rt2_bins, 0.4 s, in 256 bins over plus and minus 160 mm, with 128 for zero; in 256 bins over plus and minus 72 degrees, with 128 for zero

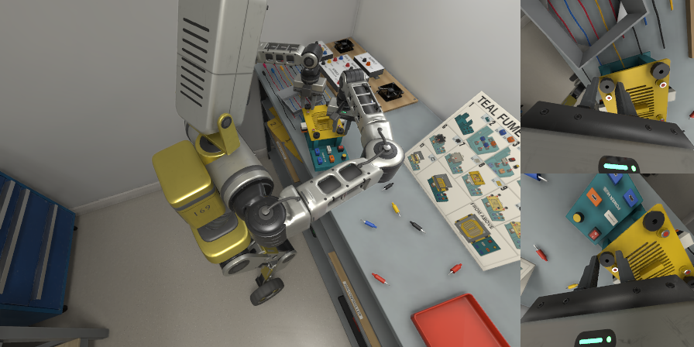R 486 18 954, 0 0 -100, -60 80 -1, 30. L 468 194 955, 0 0 -100, 59 -80 0, 30. Base. Camera -21 -414 1640, 20 52 -83, 86 -49 -10

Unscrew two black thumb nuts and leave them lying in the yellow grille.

0 128 128 128 128 128 126 254 128 128 128 128 128 126 254 128 128 128
